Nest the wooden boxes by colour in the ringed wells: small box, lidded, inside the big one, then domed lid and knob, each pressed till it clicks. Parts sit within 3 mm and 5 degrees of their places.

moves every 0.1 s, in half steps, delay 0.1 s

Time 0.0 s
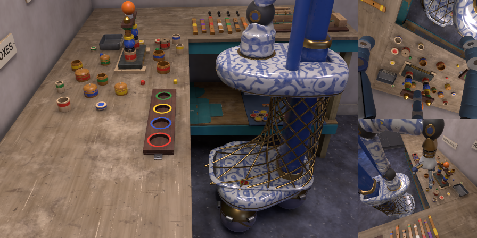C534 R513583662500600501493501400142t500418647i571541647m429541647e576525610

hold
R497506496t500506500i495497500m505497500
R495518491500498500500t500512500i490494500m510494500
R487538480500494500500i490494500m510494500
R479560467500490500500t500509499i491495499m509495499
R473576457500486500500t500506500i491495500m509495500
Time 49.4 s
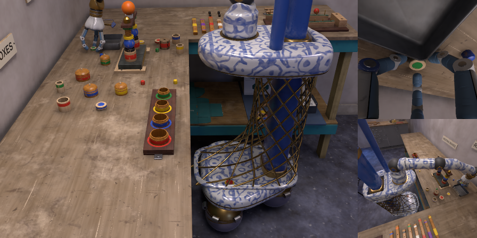C534 R392663659479597486499485401041t500472646i525514646m475514646e479582642

Rt500507501i493496501m507497501
Rt500510501i490494500m510494500
Rt500504500i497499499m503498499
Rt500511496i485491493m515491493
Rt500524486i469482478m531483478
Rt500535476i458475461m542476462
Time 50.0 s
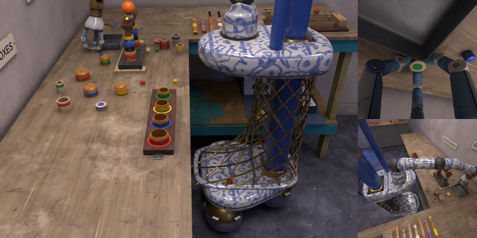C534 R392663659479597486499485401026t500479646i518511646m482510646e479582641

Rt500536474i458476459m541477460
R500498498m540477462
R499490492500502500500t500535475
R496478480t500534476i458475459
R494464456502506500500
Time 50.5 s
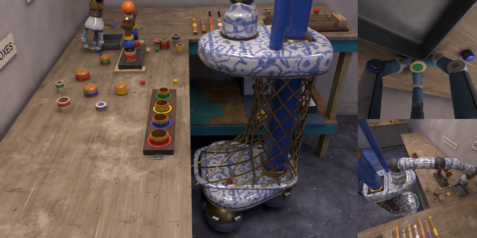C534 R392662659479597486498485401022t500482645i517510646m484509645e479581641

R489454435502510500500
R488452419502512500500
R487456415502512500500
R488460421502512498500
R489466431500510498500e499476450
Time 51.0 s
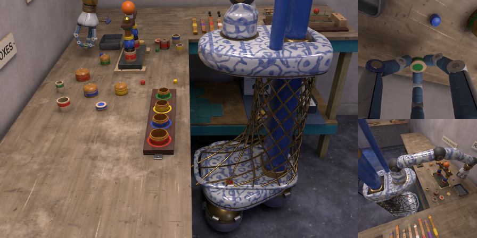C534 R389651641478597489489487401022t500482645i517510646m484509645e479567631

R493476448500506500500
R495486470500504500500
R499494488
hold
R500500500
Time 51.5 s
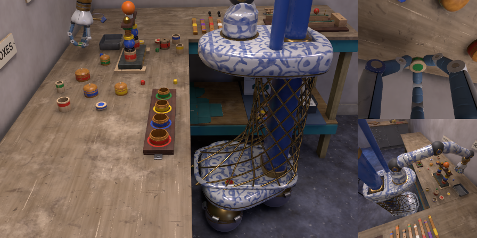C534 R387645629478597491483487402022t500482645i517510646m484509645e478562623

R500500500
Ri459474459 B500501500
B500507500
B500518500
B501530499
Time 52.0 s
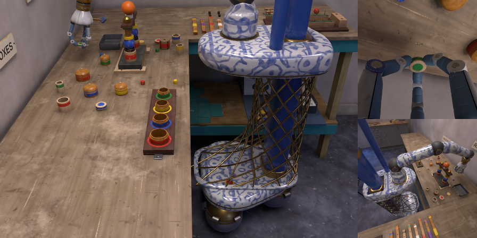C534 R387645627478597491483487402022t500481645i517510646m485509645e478563619

B501540499
B501546499
B501546499
B502543499
B501535499
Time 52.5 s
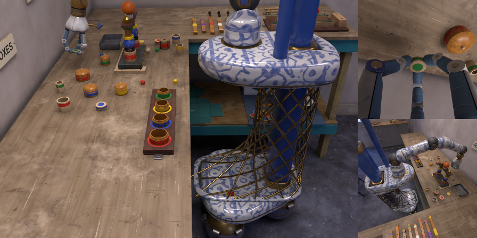C534 R386645604478597491483487402022t500481645i517510646m485509645e477563596

B501526500
B500513500
hold
hold
hold
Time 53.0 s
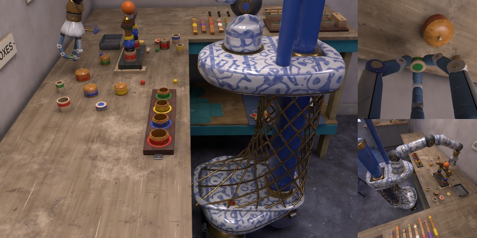C534 R385645595478597491483487402022t500481645i517510646m485509645e477563589

hold
hold
hold
R499500486500502500500
R494500466500504500500i459473458m540477464
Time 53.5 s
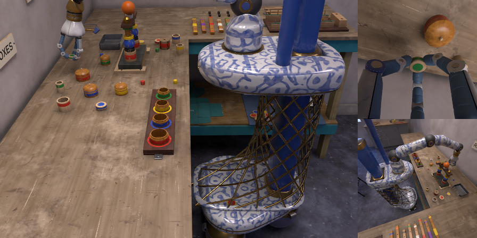C534 R385645595478597491483487402022t500481645i517510646m485509645e477563589

R490502441502510500500
R485504419502514500500
R484506403502514500500t501533478i460475461m537478467
R483508401502514500500t501528483i464477470m532481476
R484510409502514502500t501525486i467479474m529482480
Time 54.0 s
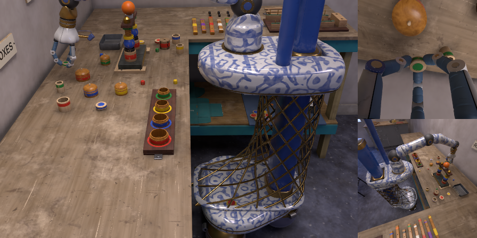C534 R382646577478597494473488404022t500481645i518509646m485510645e475565578

R488514421502512500500t501525485m529482479
R492514447502508500500t501526485
R495514470
R497506488500502502500
hold
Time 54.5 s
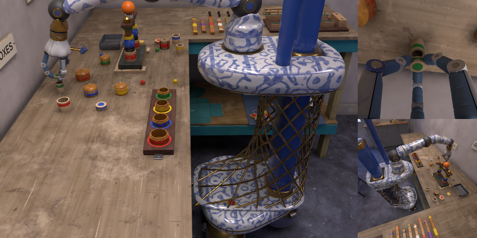C534 R379650559477597498465490407022t500481645i517509646m485509645e473574567

R500500500
hold
R502500502498500498500
R502500504496500496500
R505502508496500496500
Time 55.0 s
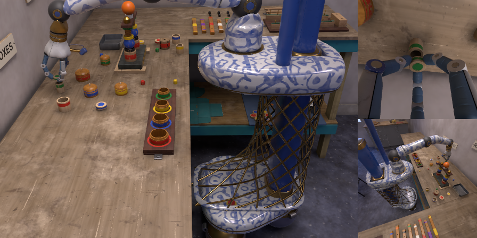C534 R379650559477597498464489407022t500481645i517509646m485509645e473574566

R503508506
R502512502500500498500
R500514500
R500514500
R500514500
